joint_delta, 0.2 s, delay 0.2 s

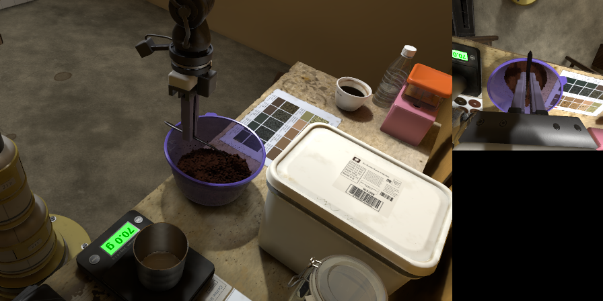R joints -20 36 19 76 -1 45 11, 499 175 106, 7 1 -100, -17 99 0, 7. Camera 792 -254 558, -32 65 -68, 82 55 14

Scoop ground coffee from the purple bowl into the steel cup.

R488393556611450331554493
